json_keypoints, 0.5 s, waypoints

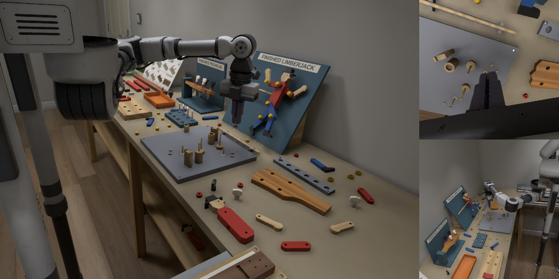R 667 101 132, 1 0 -100, 61 -80 1, 3. Base. Camera 222 -591 440, 41 81 -43, 90 -43 5
{"arm": {"points": [666.4, 101.0, 252.1, 659.9, 109.9, 132.1, 674.1, 91.3, 132.2]}, "base": [0.0, 0.0, 0.000]}

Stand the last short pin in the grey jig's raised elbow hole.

{"arm": {"points": [624.4, 181.7, 218.1, 618.6, 189.5, 98.0, 630.7, 173.6, 98.1]}, "base": [0.0, 0.2, 0.000]}
